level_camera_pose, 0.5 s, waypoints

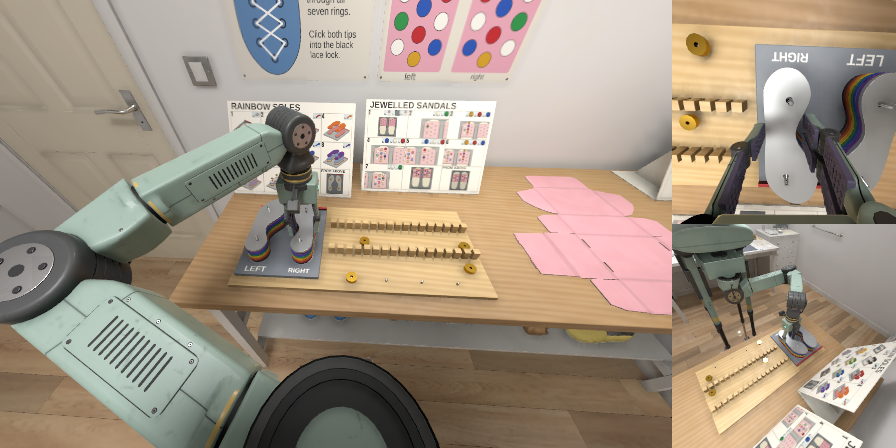R -82 411 403, 0 100 -1, -100 0 2, 47. Base. Head 3 45. Camera 497, 0 71 71, 100 0 0
R480603351500600499400500502047 B500500500 E500500

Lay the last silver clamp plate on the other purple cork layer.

R479601351500600500400500502038
